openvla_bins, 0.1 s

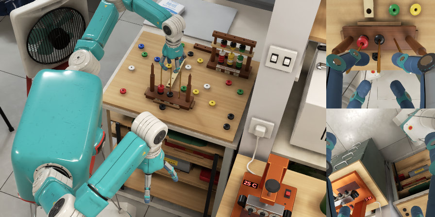R -39 190 1353, -2 65 76, 6 -76 65, 126, tips 0 -73 123, 72 0 123, 0 72 123, -72 0 123. L 38 -174 1978, -1 63 78, 92 -31 26, 41, tips 0 27 123, 27 0 123, 0 -27 123, -27 0 123. Base. Camera 2349, 3 -65 -76

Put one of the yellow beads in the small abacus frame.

128 128 128 128 128 128 255 128 128 128 128 128 128 128 128 128 128 128 128 135 114 130 128 128 128 83 128 128 128 128 128 128 128 128 128 128 128 128 128 128 128
